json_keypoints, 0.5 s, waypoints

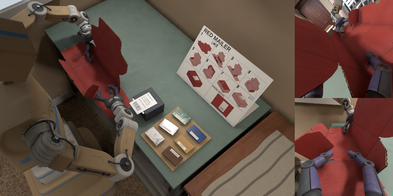R 384 39 794, 8 97 -24, 100 -9 0, 37, tips 0 -36 144, 0 18 148. L 455 251 816, -8 -95 -30, -75 25 -61, 74, tips 0 67 145, 0 -23 148. Base. Camera 127 -764 1985, 29 45 -84, 84 -54 0
{"right": {"points": [373.6, -77.3, 822.7, 355.1, 41.2, 793.9, 412.2, 36.3, 793.8], "thumb": [0.0, -35.7, 144.0], "index": [0.0, 18.2, 148.3]}, "left": {"points": [463.9, 364.9, 851.6, 419.5, 262.5, 787.0, 490.0, 238.9, 844.6], "thumb": [0.0, 67.5, 145.4], "index": [0.0, -23.2, 148.0]}, "base": [0.0, 0.0, 0.000]}

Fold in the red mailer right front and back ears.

{"right": {"points": [369.7, -104.5, 825.4, 350.3, 14.0, 796.7, 408.2, 9.2, 796.6], "thumb": [0.0, -36.1, 144.0], "index": [0.0, 17.9, 148.2]}, "left": {"points": [460.9, 366.1, 844.7, 407.9, 267.7, 770.9, 496.4, 236.9, 844.6], "thumb": [0.0, 93.6, 133.3], "index": [0.0, -22.8, 147.9]}, "base": [0.0, 0.1, 0.000]}
